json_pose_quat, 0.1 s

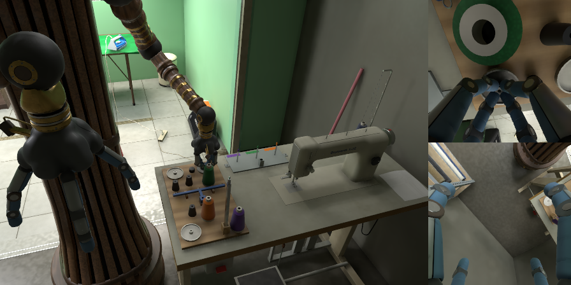R 678 -2 553, 0 0 -100, 0 100 0, 195, tips 0 -110 179, 109 0 179, 0 109 179, -109 0 179. L 149 526 34, 0 0 -100, 42 -91 0, 10, tips 0 14 178, 15 0 179, -1 -15 179, -14 1 179. Base. Camera 1165 37 1010, -71 37 -60, 45 89 3
{"right": {"position": [0.678, -0.002, 0.553], "rotation": [0.001, 0.000, -1.000, 0.001], "gripper": 0.195, "thumb": [0.000, -0.110, 0.179], "index": [0.109, 0.000, 0.179], "middle": [0.000, 0.109, 0.179], "ring": [-0.109, 0.000, 0.179]}, "left": {"position": [0.149, 0.526, 0.034], "rotation": [0.002, 0.977, 0.213, -0.001], "gripper": 0.010, "thumb": [0.000, 0.014, 0.178], "index": [0.015, 0.000, 0.179], "middle": [-0.001, -0.015, 0.179], "ring": [-0.014, 0.001, 0.179]}, "base": [0.000, 0.000, 0.000]}

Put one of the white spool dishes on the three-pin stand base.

{"right": {"rotation": [0.000, 0.000, -1.000, 0.001]}, "left": {"position": [0.148, 0.526, 0.039], "gripper": 0.000, "thumb": [0.000, 0.005, 0.173], "index": [-0.001, 0.000, 0.170], "middle": [0.000, 0.000, 0.171], "ring": [0.000, 0.000, 0.171]}}
